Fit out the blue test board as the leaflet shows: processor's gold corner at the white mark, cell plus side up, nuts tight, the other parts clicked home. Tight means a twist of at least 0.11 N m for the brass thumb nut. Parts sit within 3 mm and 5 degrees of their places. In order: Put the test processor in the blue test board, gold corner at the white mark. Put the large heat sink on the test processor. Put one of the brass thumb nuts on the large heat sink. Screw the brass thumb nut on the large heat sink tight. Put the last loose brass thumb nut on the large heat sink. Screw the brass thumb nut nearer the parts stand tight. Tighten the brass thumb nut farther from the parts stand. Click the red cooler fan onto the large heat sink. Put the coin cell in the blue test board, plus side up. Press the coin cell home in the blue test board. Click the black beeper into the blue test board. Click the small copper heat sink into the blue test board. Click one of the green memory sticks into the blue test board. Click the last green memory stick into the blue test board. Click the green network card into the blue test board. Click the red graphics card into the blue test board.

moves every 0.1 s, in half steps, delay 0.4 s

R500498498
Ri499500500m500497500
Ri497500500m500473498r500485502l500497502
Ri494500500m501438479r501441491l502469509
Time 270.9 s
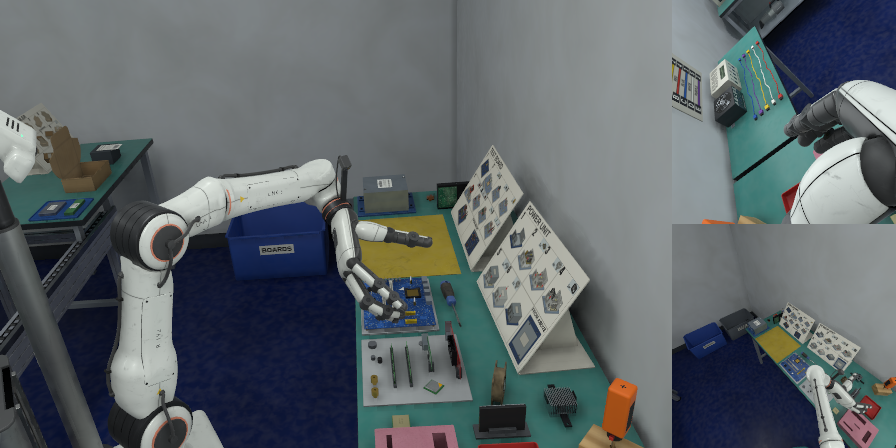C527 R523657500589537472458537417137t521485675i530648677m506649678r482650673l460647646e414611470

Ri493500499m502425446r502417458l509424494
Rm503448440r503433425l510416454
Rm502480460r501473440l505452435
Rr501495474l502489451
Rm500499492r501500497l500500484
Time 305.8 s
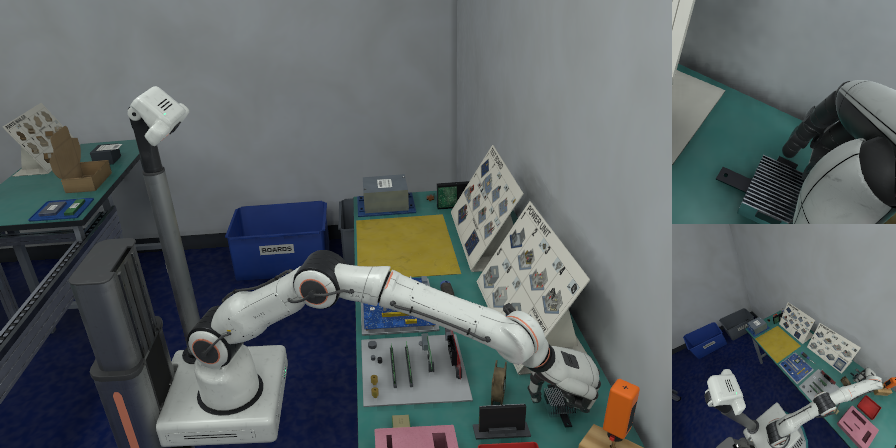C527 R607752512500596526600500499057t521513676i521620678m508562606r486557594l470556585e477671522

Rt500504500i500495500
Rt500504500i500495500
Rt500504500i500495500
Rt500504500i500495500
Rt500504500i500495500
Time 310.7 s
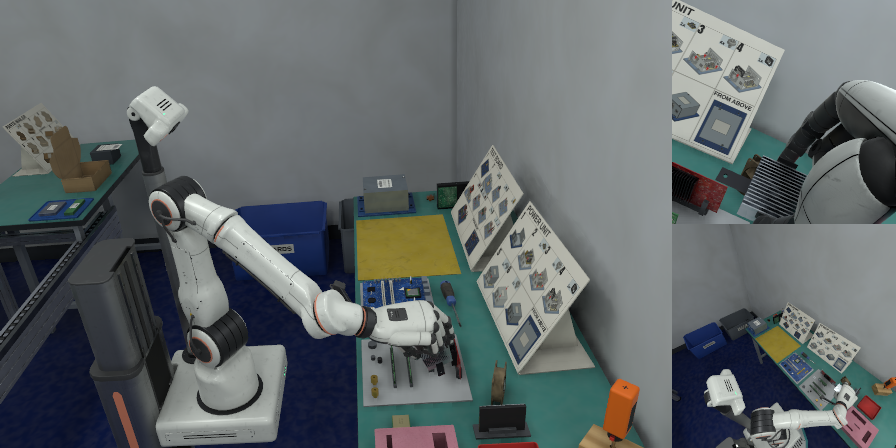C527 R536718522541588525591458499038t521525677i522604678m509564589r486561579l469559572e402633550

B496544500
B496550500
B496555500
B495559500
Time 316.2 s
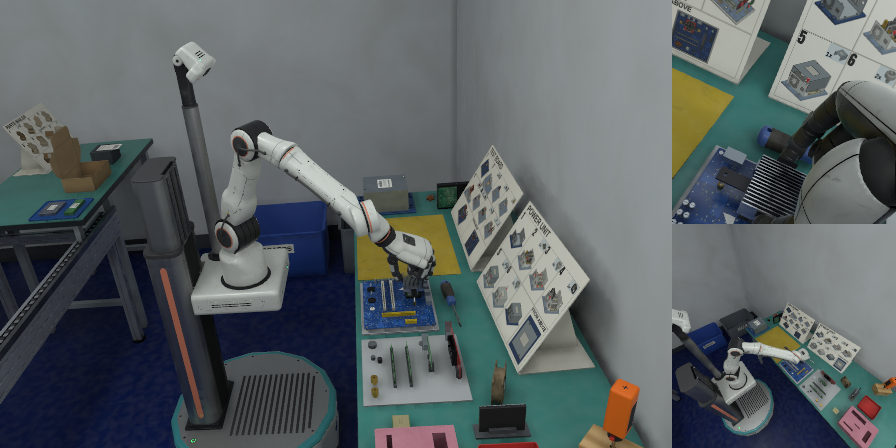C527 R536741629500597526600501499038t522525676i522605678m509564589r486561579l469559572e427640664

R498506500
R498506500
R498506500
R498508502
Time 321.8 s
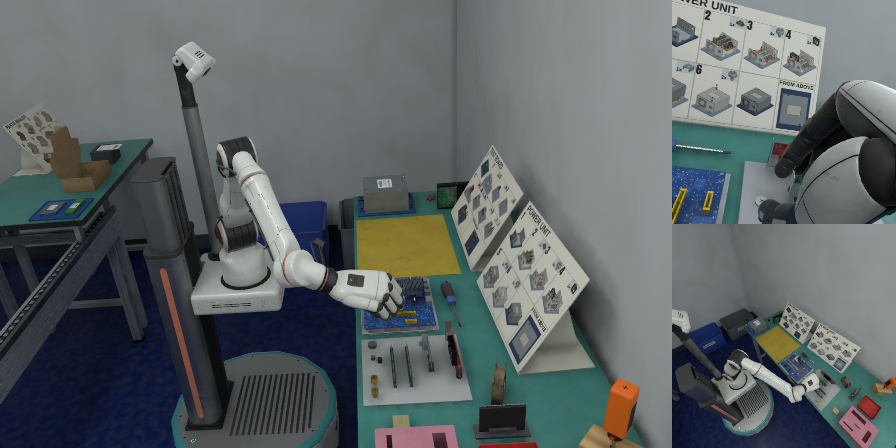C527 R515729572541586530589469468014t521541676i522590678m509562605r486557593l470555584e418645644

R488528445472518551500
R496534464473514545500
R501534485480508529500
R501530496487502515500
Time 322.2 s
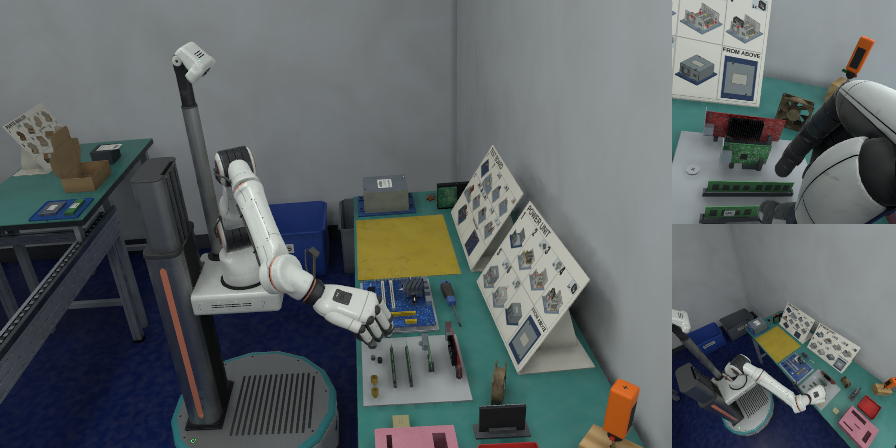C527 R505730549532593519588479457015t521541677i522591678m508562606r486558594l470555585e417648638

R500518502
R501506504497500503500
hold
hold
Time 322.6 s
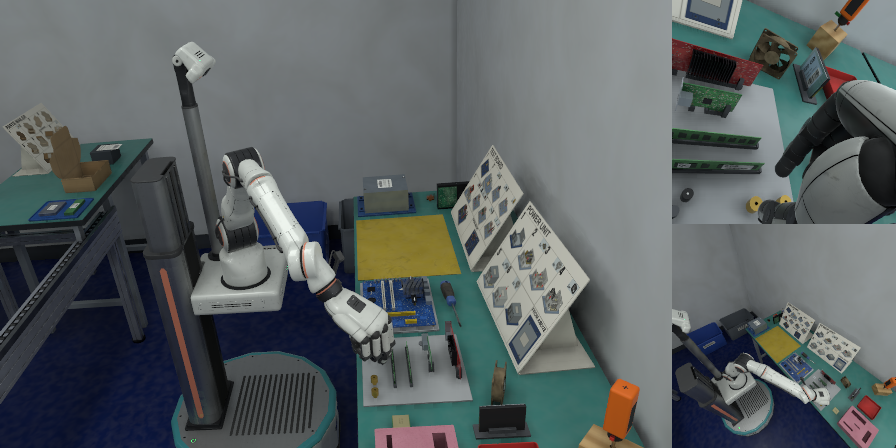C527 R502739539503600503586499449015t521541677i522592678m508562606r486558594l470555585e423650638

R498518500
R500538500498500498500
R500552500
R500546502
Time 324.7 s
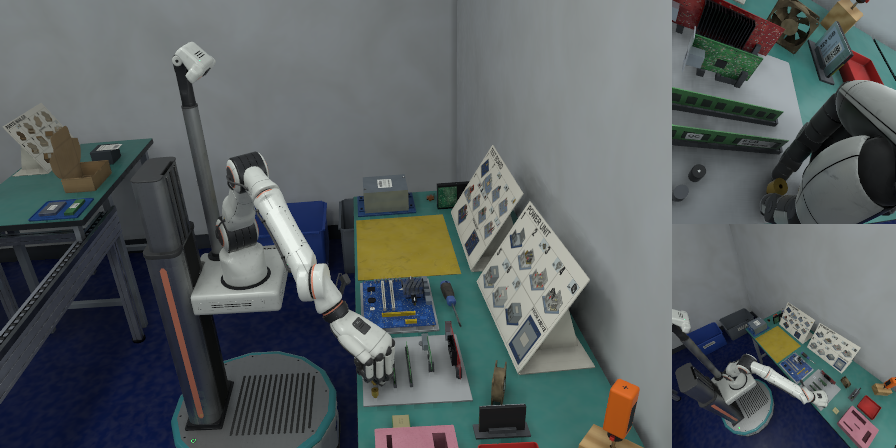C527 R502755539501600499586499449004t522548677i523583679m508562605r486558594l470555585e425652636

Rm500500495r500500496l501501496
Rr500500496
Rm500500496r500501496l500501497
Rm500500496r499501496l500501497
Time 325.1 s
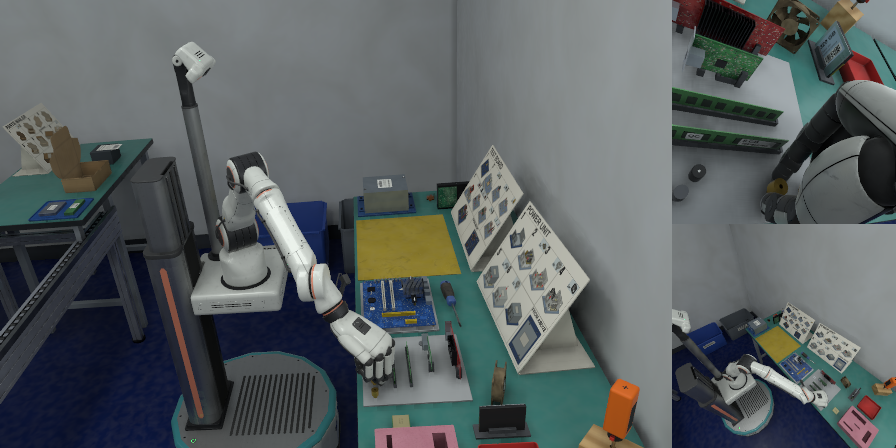C527 R502755539501600499586499449002t522549676i523581678m509561601r486557591l470556582e425652636

R498496500
R498484500m500500496r500501496l500501497
R499472504503500497500
R501460512510494488500m500501497r500501497l500501498
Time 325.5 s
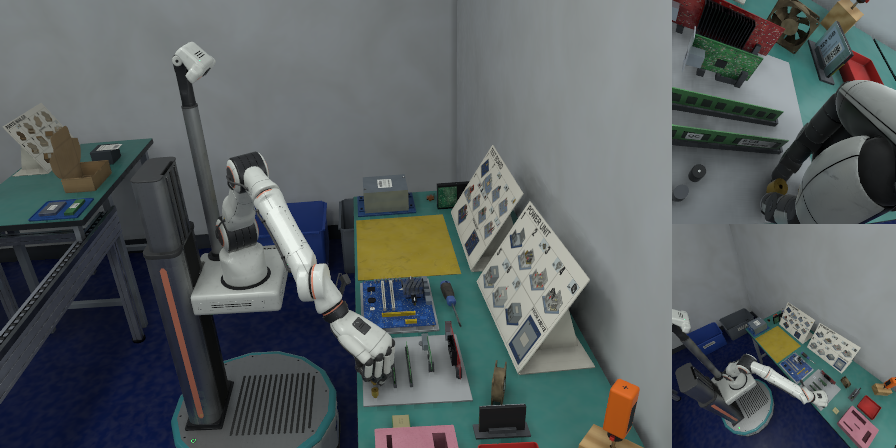C527 R502755539501600499586499449002t522548676i523581678m509562596r486558586l470557577e425652636

R501456524515490476500m500501497r499502498
R507450552523484462500
R517450578527478455500
R525454597523478456500
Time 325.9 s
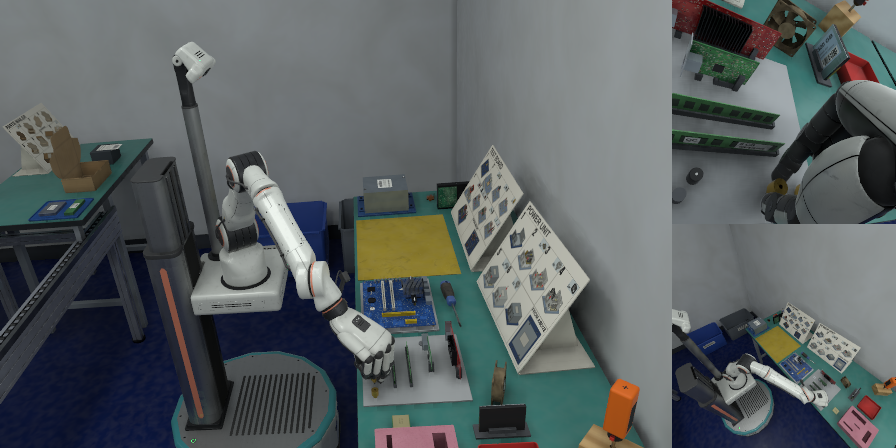C527 R503752539501600500586499449002t522548676i523581678m509562592r486559581l469559573e425652636

R529464606518478461500
R532470612509478474500
R535474615499480488500
R536478619496480493500
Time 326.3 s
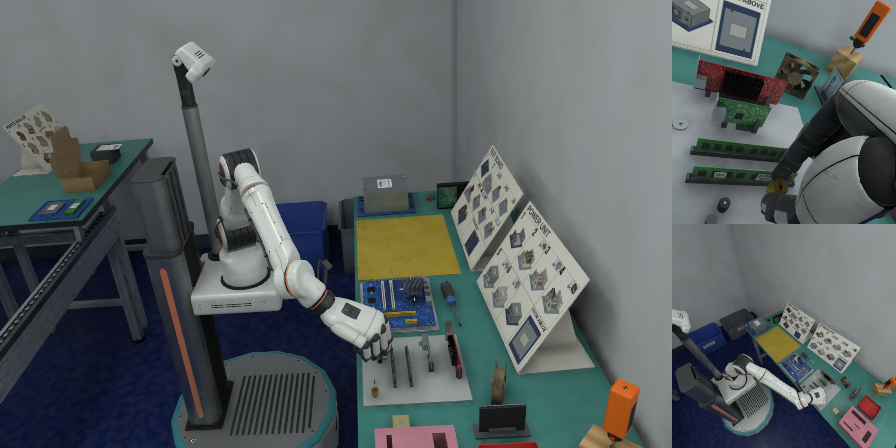C527 R506742550524596516590484459003t522548676i523581678m509563589r486560580l469559573e420649637

R536482621494478493500
R536488617495478495500
R538490619495480495500
R538494619495480495500
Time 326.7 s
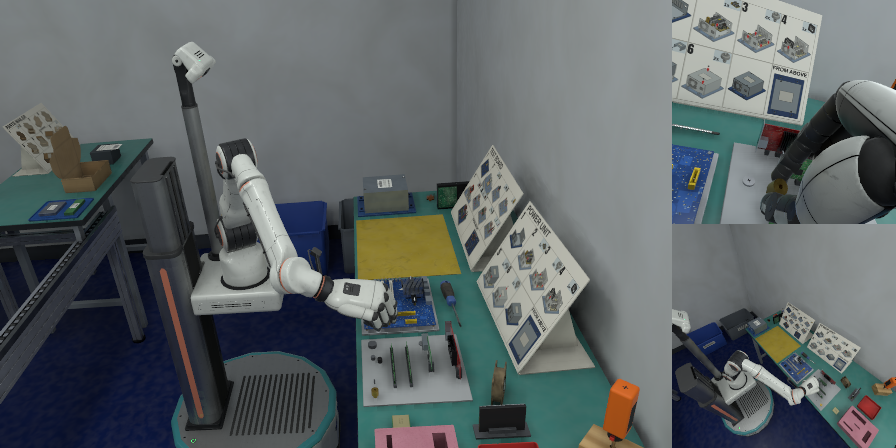C527 R514734574539589525590468471003t522548676i523581678m509563589r486560580l469559573e417644646

R536498617493478495500
R536502617488478503500
R540506620482478512500
R542514620475476526500
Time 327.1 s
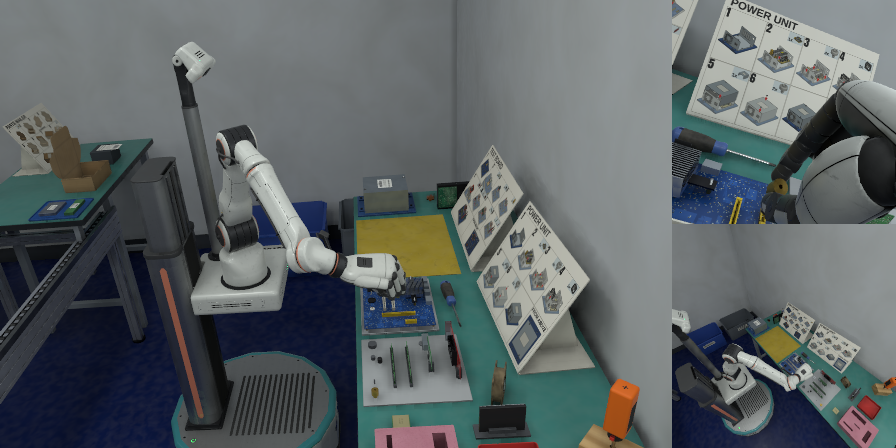C527 R522731600539588525592463487003t522548676i523581678m509563589r486560580l469559573e416639658

R539522612469476535500
R530526582470482533500
R522530555475486528500
R515532530484490520500
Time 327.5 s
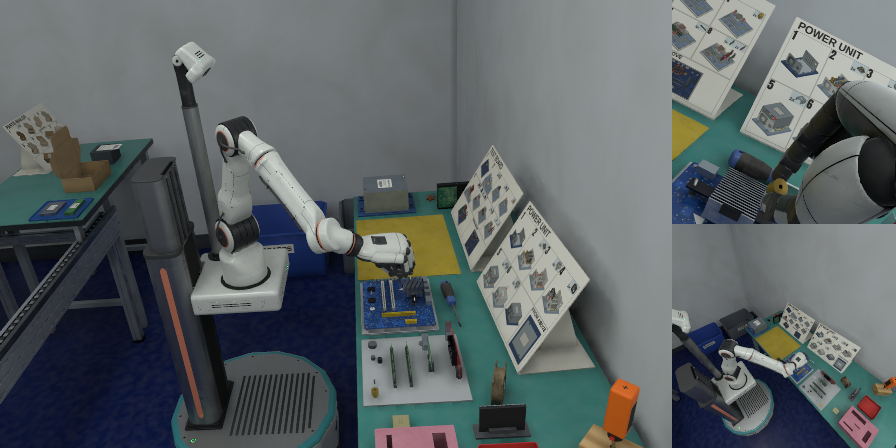C527 R530732625533592522594466505003t522548676i523581678m509563589r486560580l469559573e415636668

R507528513490494510500
R501516504497496505500
hold
hold
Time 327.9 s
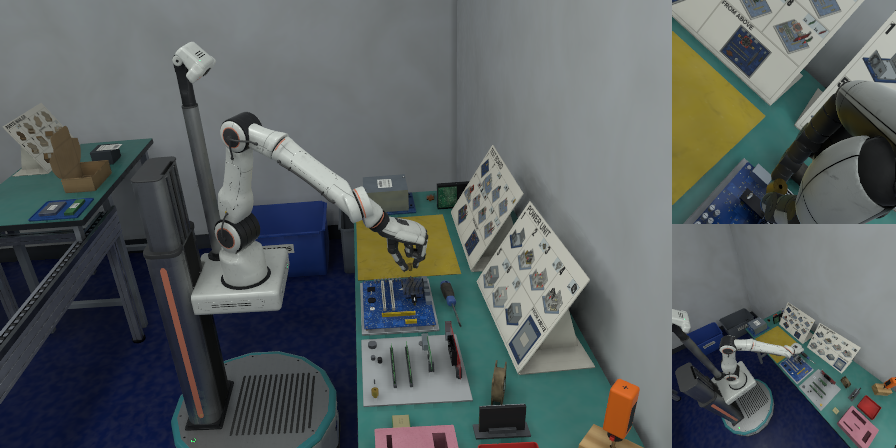C527 R536739643505600504597494523003t522548676i523581678m509563589r486560580l469559573e419636673

R496498501500500498500
hold
hold
hold
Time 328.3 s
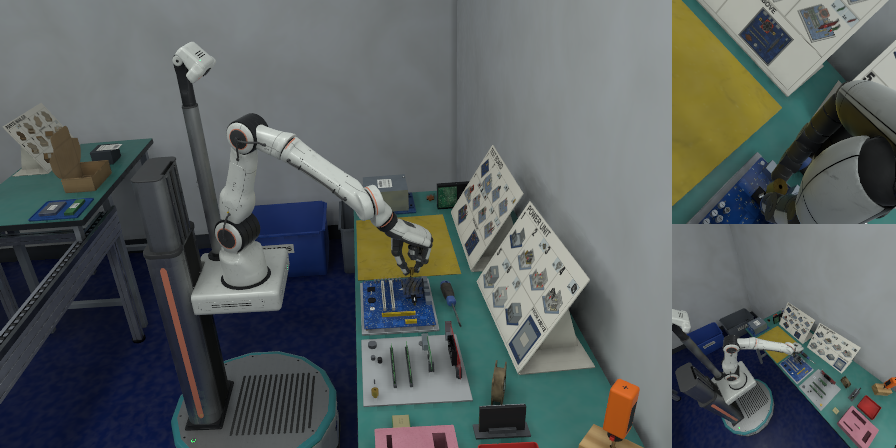C527 R537744644499600500596501527003t522548676i523581678m509563589r486560580l469559573e423637673

R497502503
R495506503
R495506503
R496504501
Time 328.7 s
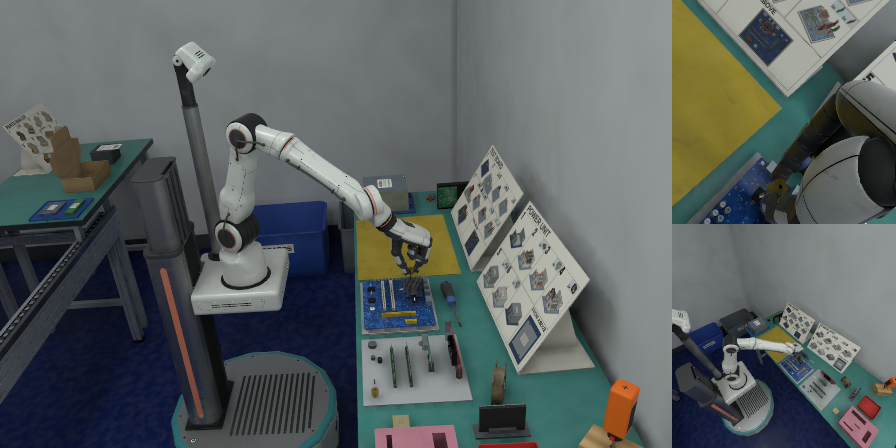C527 R536744644500600500596500527003t522548676i523581678m509563589r486560580l469559573e422637673

R498504500
R498506500
R498504500
R498504500
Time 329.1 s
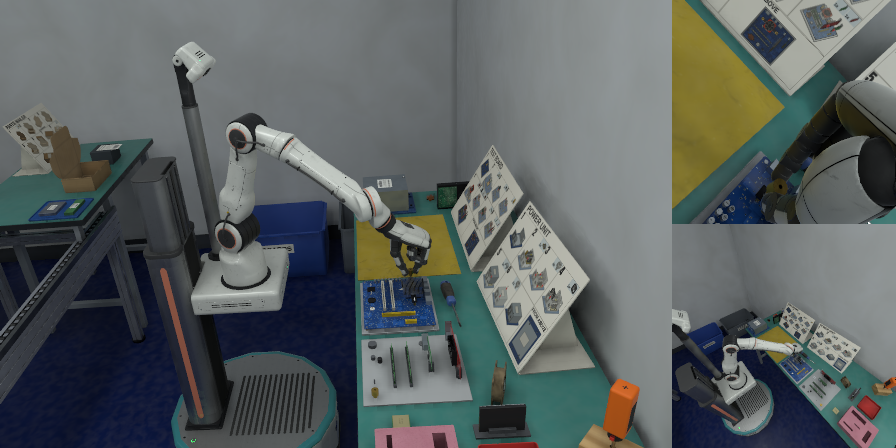C527 R536745645500600500596500527003t522548676i523581678m509563589r486560580l469559573e422637673

R500504500
R500504500
R498502500
hold
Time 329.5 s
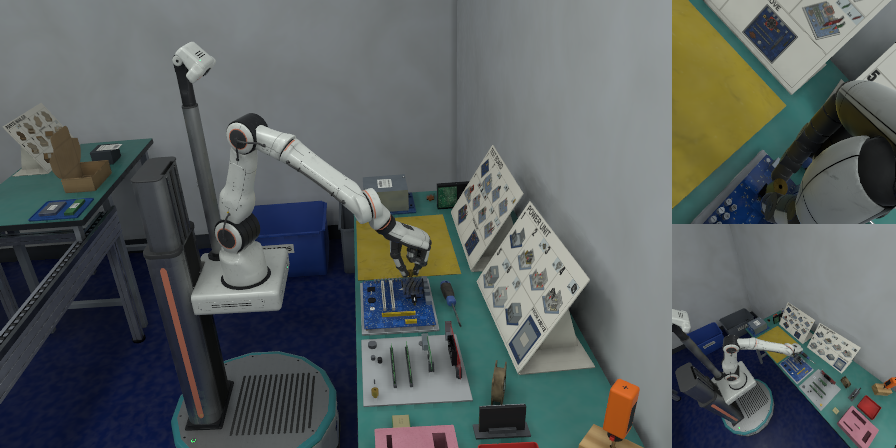C527 R536746645500600500596500527003t522548676i523581678m509563589r486560580l469559573e422637673

hold
Rt501505498i501495498m500500502r500499501l500500501
Rt500496500i500504500m500500503r500499503l500499502
Rt498495500i501504500m500499504r500499504l501499503
Rt493498500i506502500m500499503l501499503
Rt488503500i511498500m500500503r500500503
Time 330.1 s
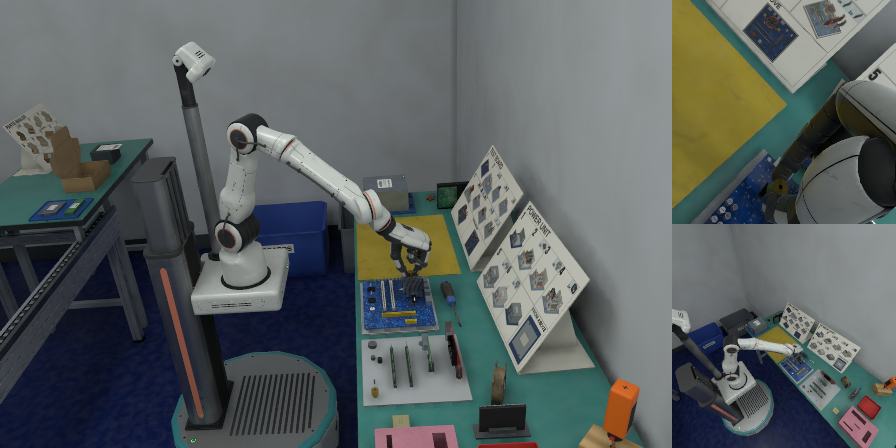C527 R536747645500600500596500527003t522548676i523581678m509563589r486560580l469559573e423637672

Rt487507500i512494500m500500503l501500502
Rt492508500i508493500r500500502
Rt499508500i501492499m500500502l500500502
Rt506509499i496490498r500500501
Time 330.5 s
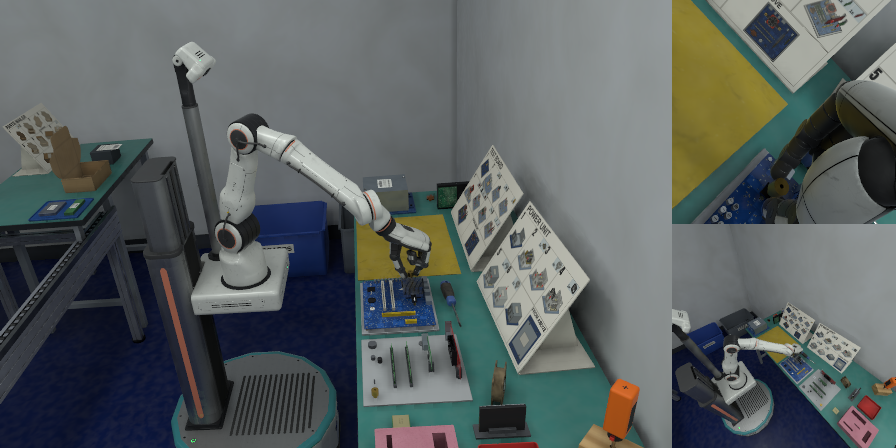C527 R536747645500600500596500527008t517545676i527584678m509562594r486559584l469558576e423637672

Rt509510499i495489497
Rt510506499i496493498m500500501r500500501l501500501
Ri496494497
Rt510506499i496494497
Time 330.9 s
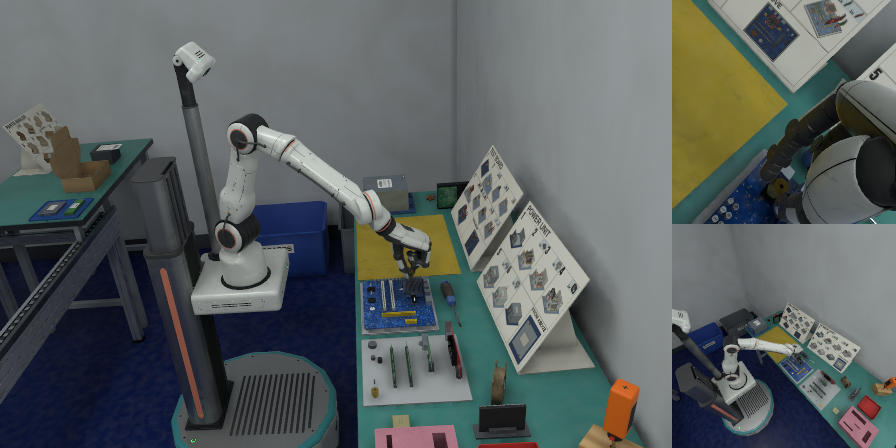C527 R536747645500600500596500527000t507554677i536575677m509563597r486559586l469558578e423637672

Rt510507498i495494497
Rt512507497i495493496m500500501r500499501
Rt512508497i495492496
Rt512510497i495491496
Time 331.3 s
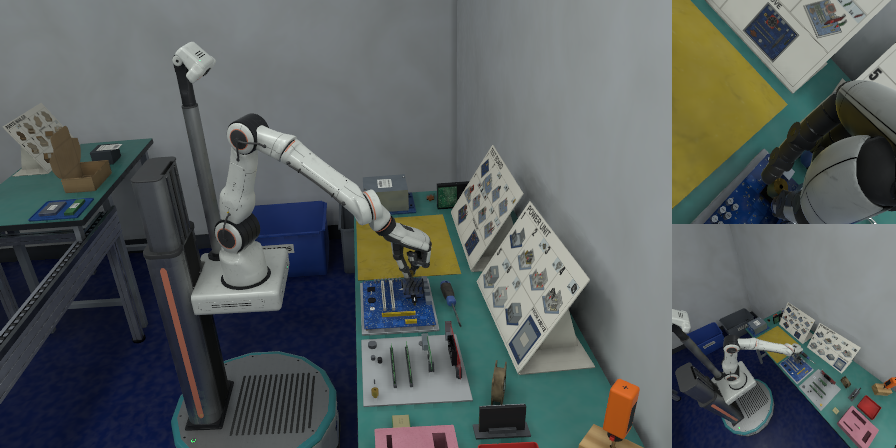C527 R536747645500600500596500527000t510553677i533576678m509563598r486559587l469558579e423637672

Rt511511497
Ri499489497
Rt504500499i499500500
Rt501496500i499503500
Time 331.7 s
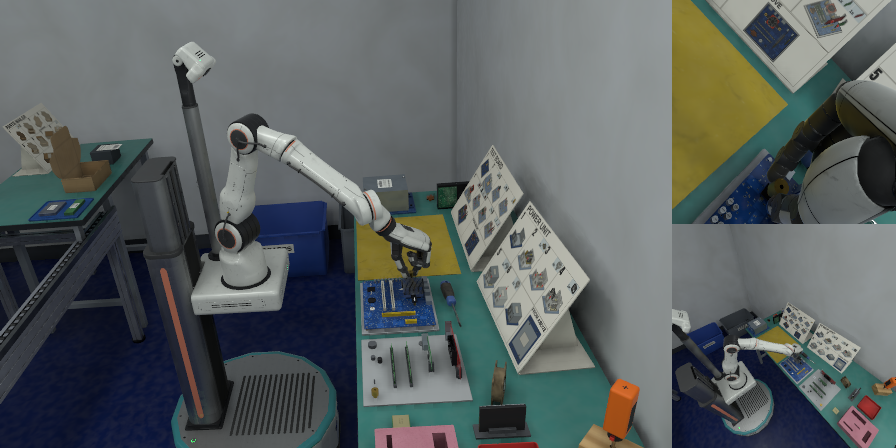C527 R536747645500600500596500527001t515549677i527580678m509563598r486558588l469558579e423637672

Rt500496499i499504499
Rt496498500i503503500
Rt489501500i509500500
Rt485505500i513495500
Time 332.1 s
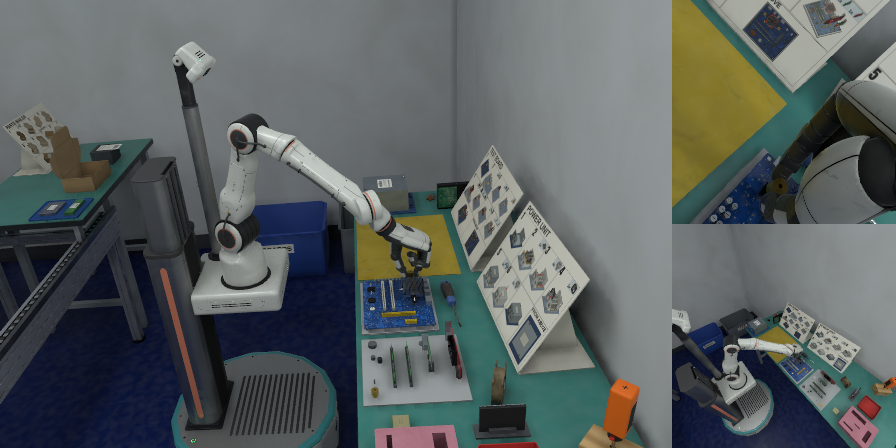C527 R536747645500600500596500527005t522547677i523582679m509563599r486558588l469558579e423637672

Rt488508500i512493500
Rt496508499i505492499
Rt504509499i498491498
Rt508510499i494489497
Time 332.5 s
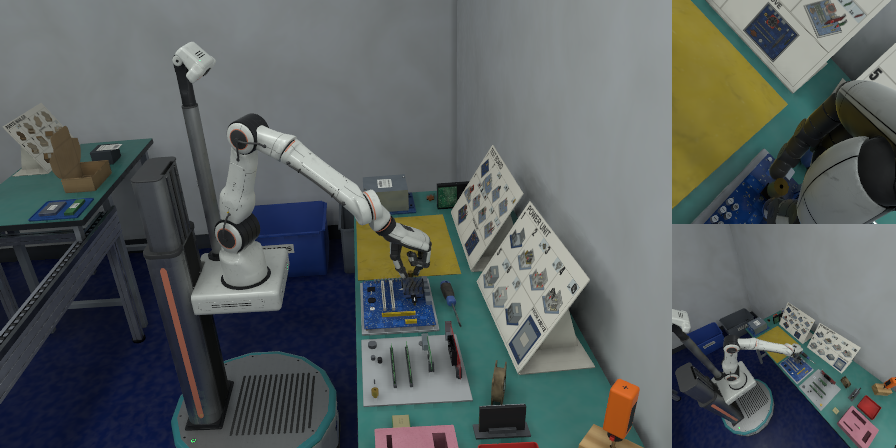C527 R536747645500600500596500527008t514545677i529584678m509563599r486558588l469558579e423637672

Rt510507500i495493498
hold
Rt510506499i497494498
Rt510507498i496494497
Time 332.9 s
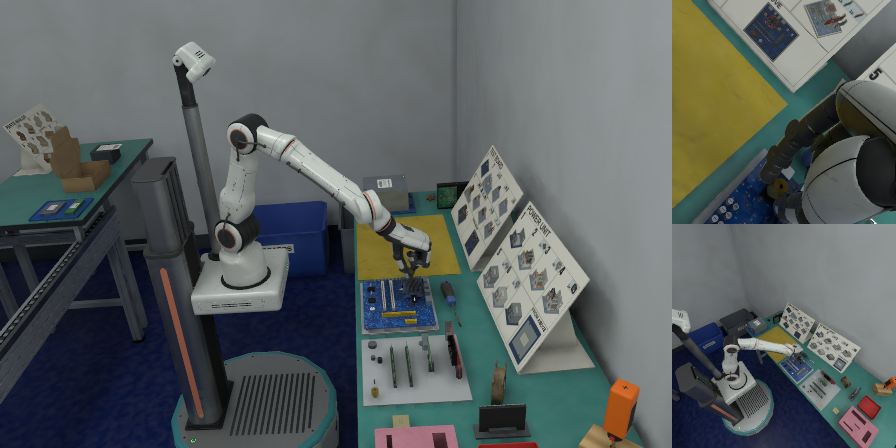C527 R536747645500600500596500527000t508554676i536575677m509563599r486558588l469558579e423637672

Rt511507497i495493496l500500501
Rt511508497i494493496
Rt512509497i495492496
Rt511510497i496490497
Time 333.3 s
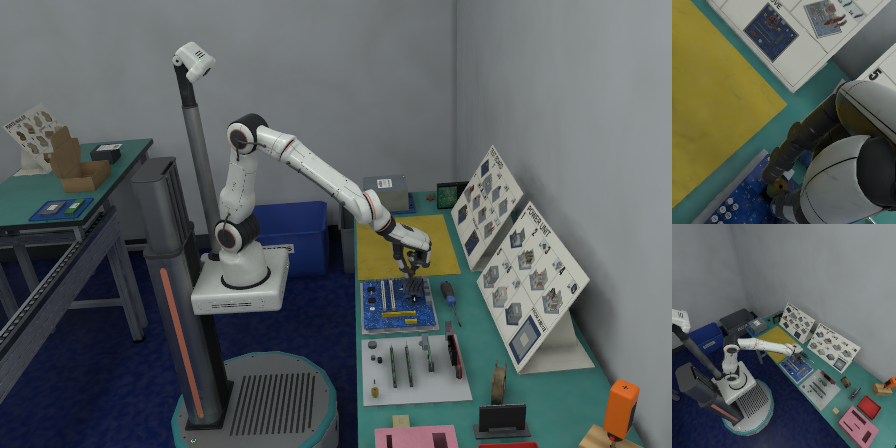C527 R536747645500600500596500527000t511552677i533576678m509563599r486558588l469558579e423637672

Rt510512497
Rt505500500i498500500
Rt503498499i499502499
Rt501496499i499504499
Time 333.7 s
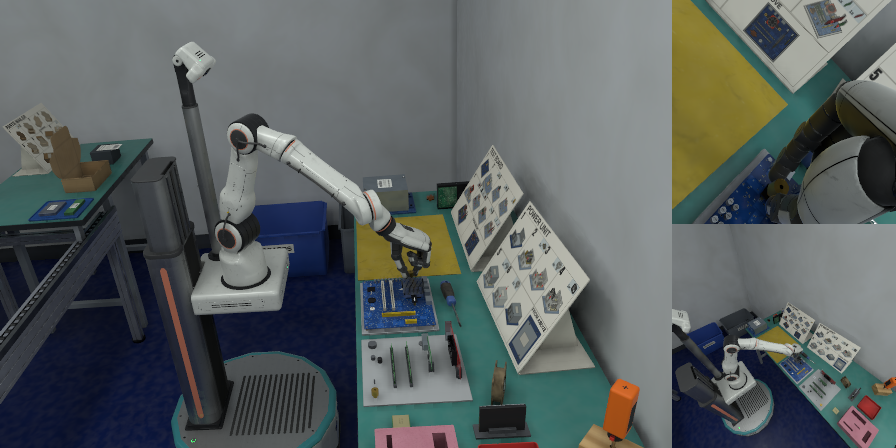C527 R536747645500600500596500527002t517548677i525581678m509563599r486558588l469558580e423637672

Rt498497499i501503499
Rt492499500i507501500
Rt486504500i512497500
Rt486508500i513493500
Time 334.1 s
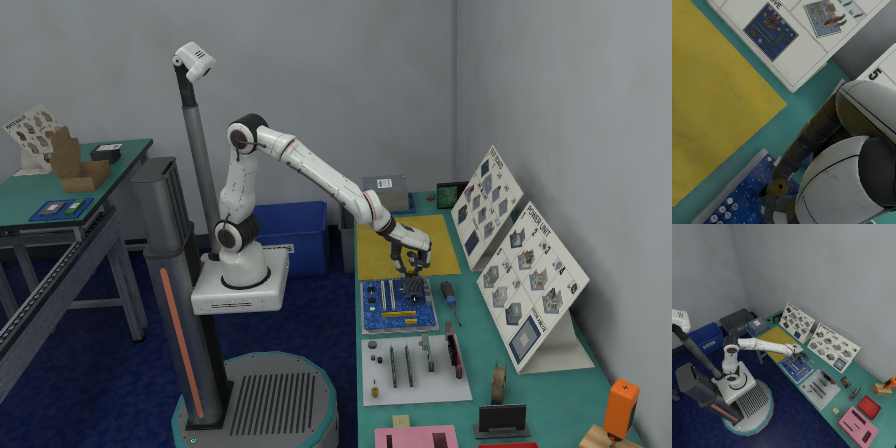C527 R536747645500600500596500527006t522546677i522583678m509563599r486558588l469558580e423637672

Rt492508500i507492500
Rt501509500i500492499
Rt507510499i495490498
Rt509510499i495490497
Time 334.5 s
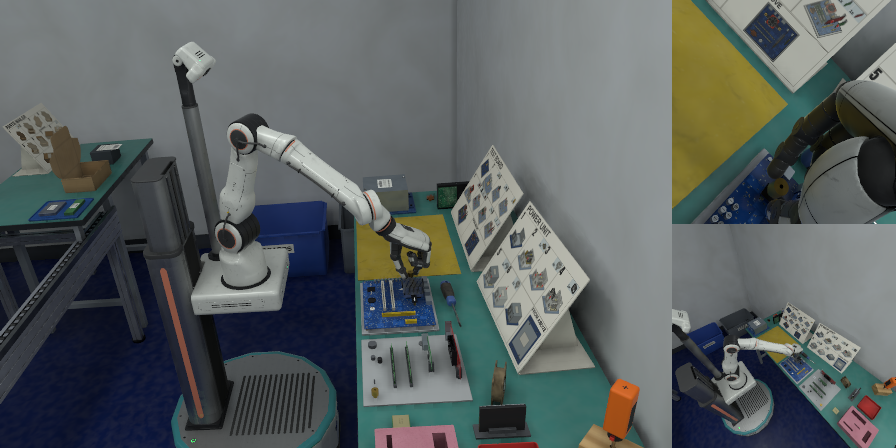C527 R536747645500600500596500527006t511546676i533583678m509563599r486558588l469558580e423637672

Rt510506499i497493498
Rt510506499i497494497
Rt510506498i496494497
Rt510507498i495493497
